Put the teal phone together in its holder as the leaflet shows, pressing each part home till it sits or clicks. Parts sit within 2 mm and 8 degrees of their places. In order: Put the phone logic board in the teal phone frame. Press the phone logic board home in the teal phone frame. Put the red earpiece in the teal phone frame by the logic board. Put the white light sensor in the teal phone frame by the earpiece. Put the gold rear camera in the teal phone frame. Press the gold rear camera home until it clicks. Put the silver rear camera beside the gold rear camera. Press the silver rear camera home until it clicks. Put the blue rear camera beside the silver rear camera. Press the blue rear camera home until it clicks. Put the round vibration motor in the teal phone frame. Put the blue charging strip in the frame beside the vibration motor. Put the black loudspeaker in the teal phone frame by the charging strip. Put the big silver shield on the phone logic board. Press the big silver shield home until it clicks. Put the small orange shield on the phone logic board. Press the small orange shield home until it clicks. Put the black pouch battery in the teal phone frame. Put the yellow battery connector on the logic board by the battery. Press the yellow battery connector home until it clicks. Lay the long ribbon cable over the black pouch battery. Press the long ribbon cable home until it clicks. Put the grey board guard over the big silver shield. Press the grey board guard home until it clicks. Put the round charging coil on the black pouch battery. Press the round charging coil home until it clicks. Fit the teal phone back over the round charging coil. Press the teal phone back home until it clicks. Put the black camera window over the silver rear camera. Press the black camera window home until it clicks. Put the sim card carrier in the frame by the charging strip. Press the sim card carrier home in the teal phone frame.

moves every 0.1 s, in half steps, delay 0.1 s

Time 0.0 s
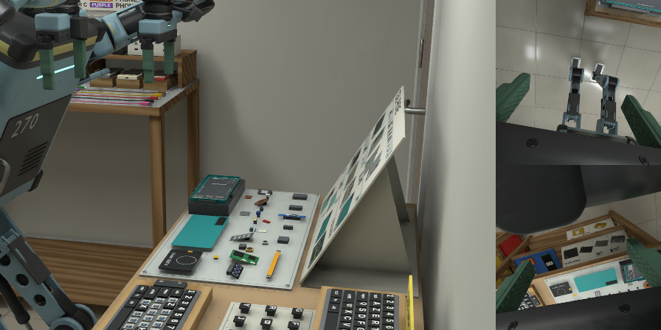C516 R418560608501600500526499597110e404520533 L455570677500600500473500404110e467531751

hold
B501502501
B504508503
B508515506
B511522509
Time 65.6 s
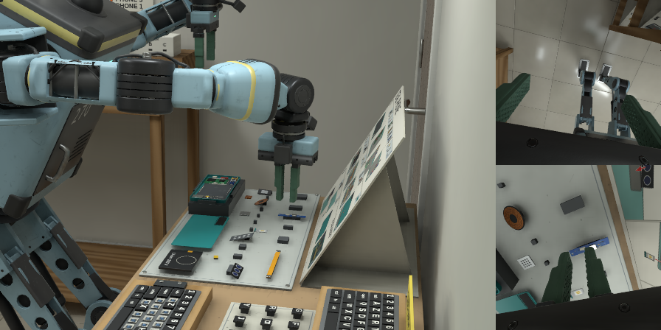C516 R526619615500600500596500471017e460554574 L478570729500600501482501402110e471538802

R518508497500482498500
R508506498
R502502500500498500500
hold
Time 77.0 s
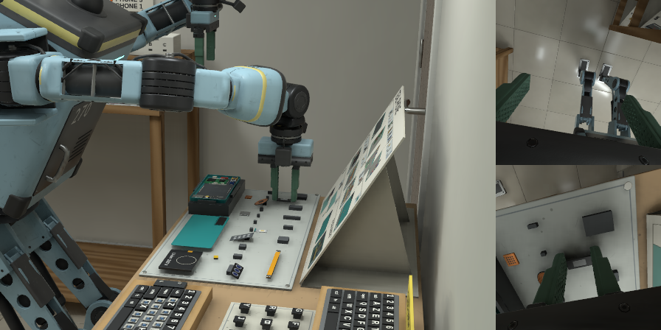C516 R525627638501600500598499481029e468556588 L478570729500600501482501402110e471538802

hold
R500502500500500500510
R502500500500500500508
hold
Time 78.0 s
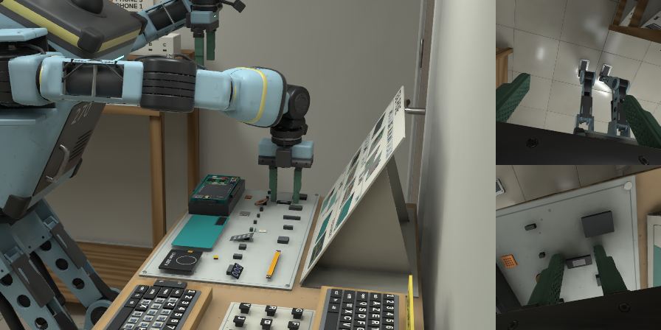C516 R525627638501600500598499480037e469556589 L478570729500600500482500402110e471538802

R500478498500542500483
R500484498500558500500
R500490498500570500500
R500494498500574500500
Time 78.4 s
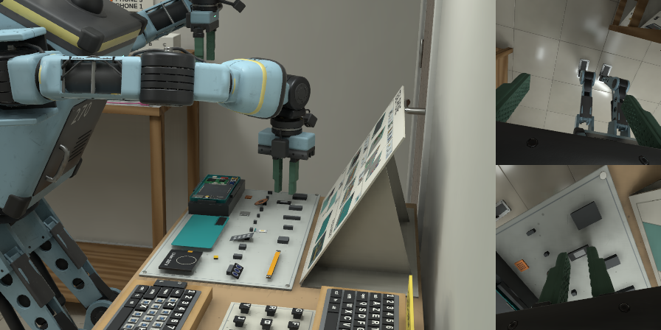C516 R525622638501600500587499451020e468554588 L478570729500600500482500402110e471538802

R500496496500576500500e500486502
R500498496500576500500
R502500498500574500500
R500502498500574500500
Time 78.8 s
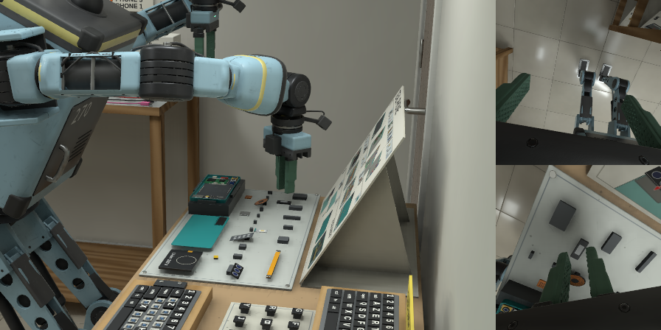C516 R525621637501600500546500411020e468551588 L478570729500600500482500402110e471538802

R500500498500570500500
R500500498500558500500
R502500498500544500500
R500500498500530500500
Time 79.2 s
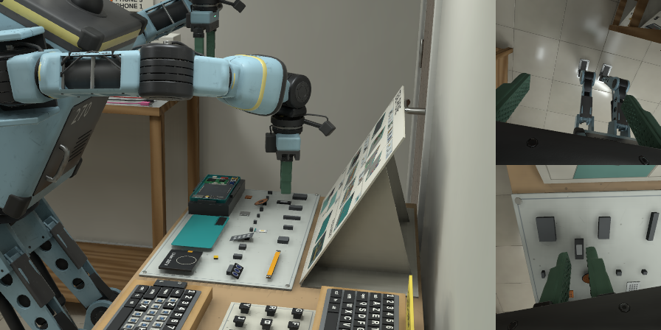C516 R525621637501600500497500400020e468551588 L478570729500600500482500402110e471538802

R500500500500518500500
hold
hold
R500508500
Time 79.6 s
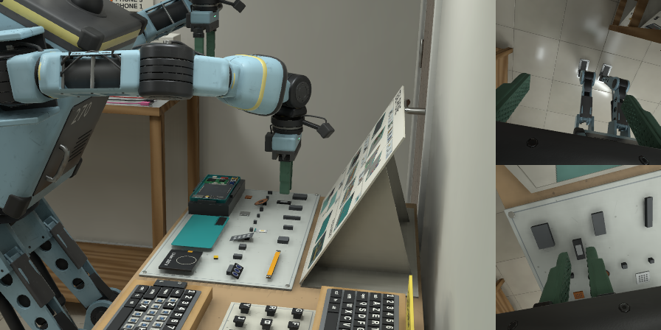C516 R525621637500600500481500402020e468551588 L478570729500600500482500402110e471538802

R500518500
R500524500
R500522500
R500516500
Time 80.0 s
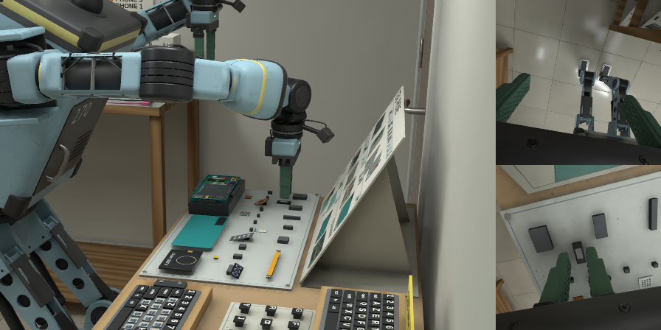C516 R525625637501600500481500402020e468552589 L478570729500600500482500402110e471538802

R500512500
R500508500
hold
hold
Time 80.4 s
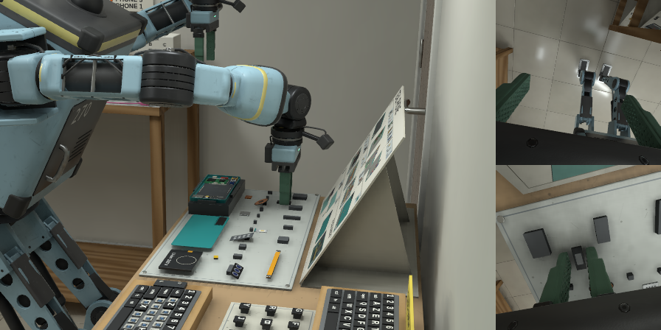C516 R525627637500600500481500402020e468554589 L478570729500600500482500402110e471538802

R500500502500500500488
hold
hold
hold
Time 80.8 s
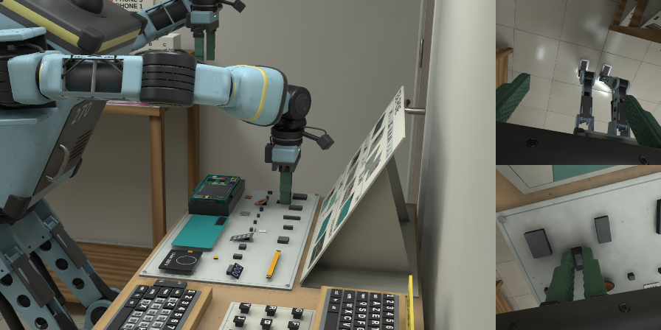C516 R525627637500600500481500402011e468554589 L478570729500600500482500402110e471538802

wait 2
R500490498
R496478498
R482466493
R463458486
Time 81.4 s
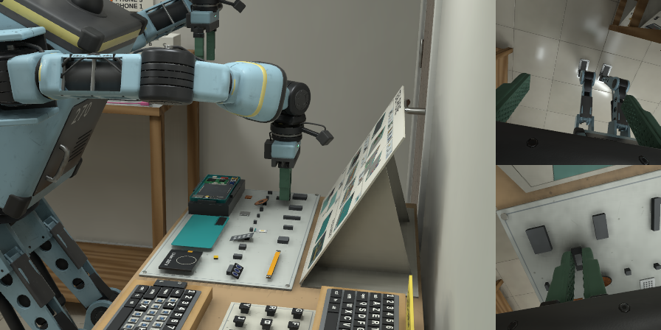C516 R525624637501600500481500402011e468553588 L478570729500600500482500402110e471538802

R437462475e467460448
R414474467
R402488463
R404498463
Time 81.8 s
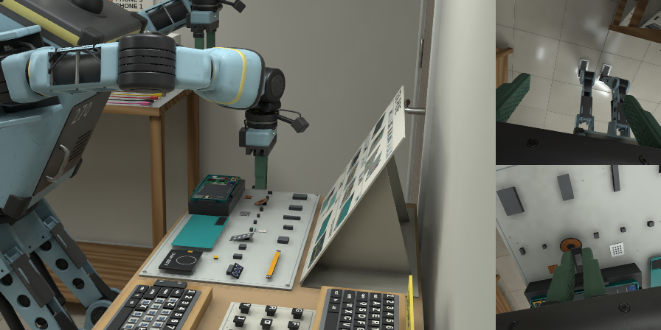C516 R512618632501600500481500402011e461545577 L478570729500600500482500402110e471538802

R420502470
R437504477
R457506484
R477504491
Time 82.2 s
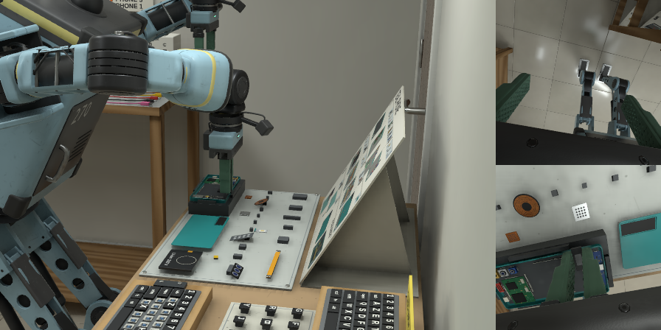C516 R494618625501600500481501402011e451544564 L478570729500600500482500402110e471538802

R492502496500500500500
R498502498
hold
hold
hold
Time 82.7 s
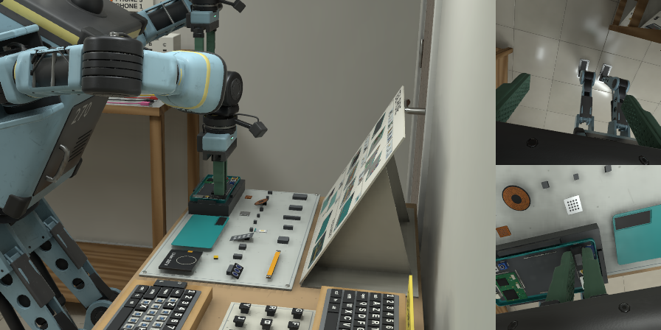C516 R491618624501600500481501402011e449544562 L478570729500600500482500402110e471538802

hold
R500506502
R500510500
R500512500
R500510500
R500506500
